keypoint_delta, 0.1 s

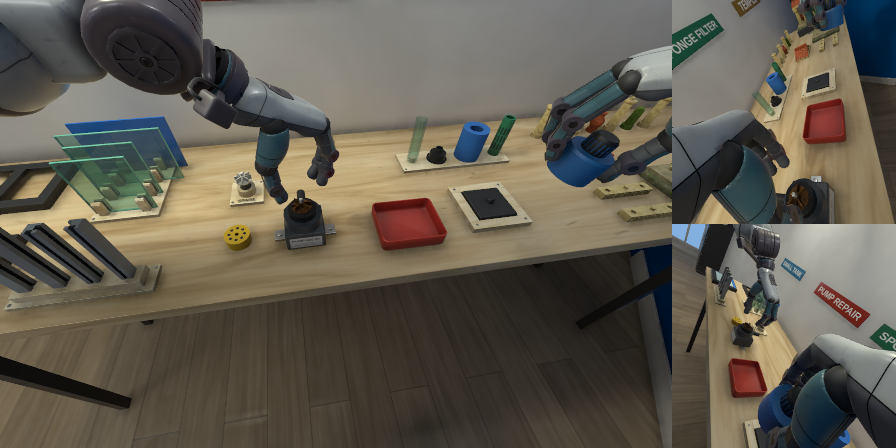R 333 222 311, -18 98 10, -86 -21 46, 49, tips 21 22 153, 30 93 155, 6 91 155. L -57 288 337, -1 100 -1, -76 -1 -65, 52, tips 21 -22 153, 30 -95 155, 6 -94 155. Camera 1266, 0 75 66, 100 0 0

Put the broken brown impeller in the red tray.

R499499499487497508513503494t504544486i499471492m501483495 L499506499501501501501500501t500501500m500500500
